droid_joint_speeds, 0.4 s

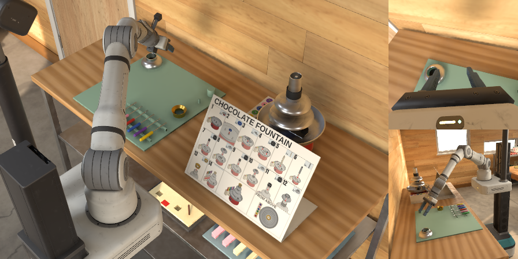R joints -41 60 64 -43 21 -123, 725 504 131, 64 22 -74, 33 -94 0, 66. Torso joints 532. Base. Camera -453 -906 1384, 50 53 -68, 71 -71 -3

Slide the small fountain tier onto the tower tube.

[-0.19, 0.63, -1.06, 0.36, 0.44, -0.33, 0.40, 0.000, 0.000, 0.000, 0.000]
